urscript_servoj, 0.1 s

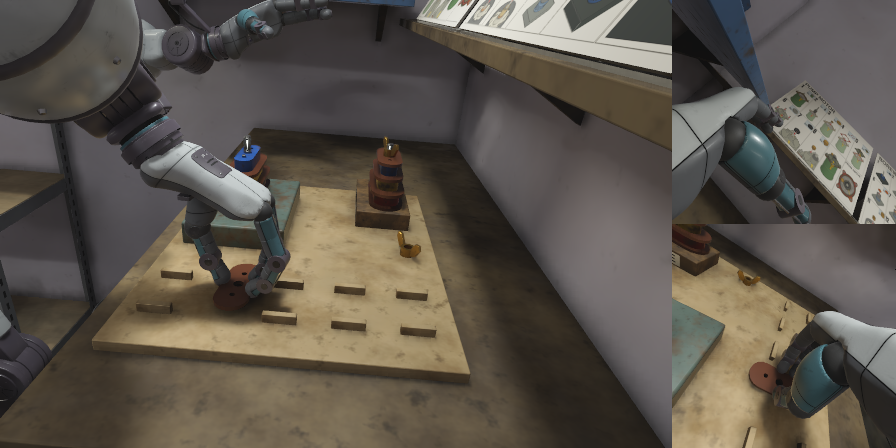R joints 96 33 -125 124 22 -77 120, 528 -56 44, 4 1 -100, 99 -10 4, 22, tips 22 40 151, 30 80 153, 6 85 154. L joints -18 39 16 125 64 11 54, 534 388 321, 73 -68 8, -62 -71 -34, 119, tips 21 13 152, 30 -130 154, 6 -130 154. Torso joints 541. Camera 651 -528 350, -1 90 -43, 100 5 7
servoj([1.6731, 0.5839, -2.1821, 2.1627, 0.3814, -1.3515, 2.0891]) # right
rq_move(207) # right
set_thumb([0.022, 0.040, 0.151]) # right
set_index([0.030, 0.080, 0.153]) # right
set_middle([0.006, 0.085, 0.154]) # right
servoj([-0.3145, 0.6873, 0.2821, 2.1888, 1.1108, 0.1876, 0.9421]) # left
rq_move(0) # left
set_thumb([0.021, 0.013, 0.152]) # left
set_index([0.030, -0.130, 0.154]) # left
set_middle([0.006, -0.130, 0.154]) # left
set_torso([0.541])

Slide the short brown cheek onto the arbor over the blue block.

servoj([1.6963, 0.5889, -2.1778, 2.1824, 0.4043, -1.3576, 2.0837]) # right
rq_move(238) # right
set_thumb([0.024, 0.056, 0.146]) # right
set_index([0.030, 0.070, 0.150]) # right
set_middle([0.006, 0.078, 0.152]) # right
servoj([-0.3151, 0.6878, 0.2812, 2.1878, 1.1106, 0.1884, 0.9424]) # left
